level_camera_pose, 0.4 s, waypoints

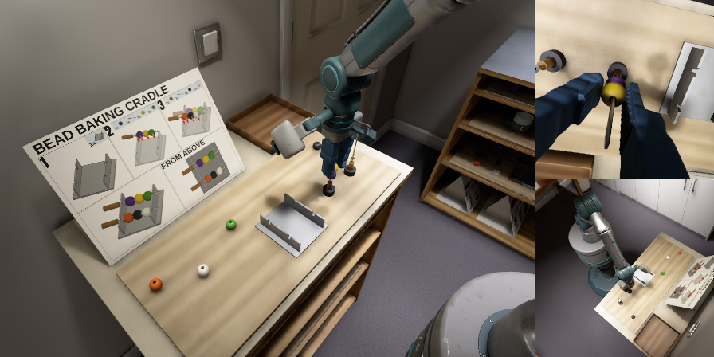R 140 559 585, -1 100 0, -75 -1 -66, 24. Camera 661, -1 71 71, 100 2 0
R535640396499600500425499434024

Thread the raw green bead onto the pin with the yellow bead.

R535640396499600500425499434038
